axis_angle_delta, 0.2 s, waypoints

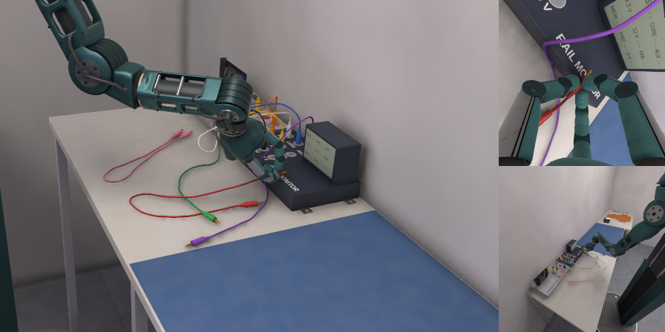R 399 -378 64, 61 -29 -73, -3 -94 35, 7, tips 0 -12 152, 8 5 151, -12 7 152. Base. Camera -589 -1072 677, 71 54 -45, 63 -77 6

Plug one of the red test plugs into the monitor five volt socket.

position: 0.2 -0.1 -0.7; rotation: 0.01 0.00 1.00 0.5; gripper: 0.0; thumb: 0.0 0.3 -0.2; index: 0.0 0.0 0.0; middle: 0.4 -0.2 -0.2
base: 0.0 0.0 0.0
